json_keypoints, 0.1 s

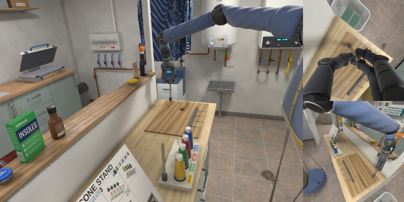R 836 -781 1067, -7 -11 -99, -86 -50 12, 0, tips 0 -11 175, 15 14 178, -15 1 174. Base. Camera 376 784 1600, 35 -85 -39, -94 -35 -7
{"arm": {"points": [844.9, -768.1, 1185.8, 844.8, -775.9, 1065.7, 827.6, -785.8, 1068.0], "thumb": [0.0, -11.3, 175.3], "index": [15.2, 13.6, 178.5], "middle": [-15.2, 0.9, 174.1]}, "base": [0.0, 0.0, 0.000]}

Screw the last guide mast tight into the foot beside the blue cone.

{"arm": {"points": [836.5, -746.2, 1206.7, 837.0, -753.8, 1086.6, 820.7, -765.2, 1088.9], "thumb": [0.0, 3.6, 167.8], "index": [15.2, -5.5, 170.5], "middle": [-15.2, -3.5, 171.8]}}
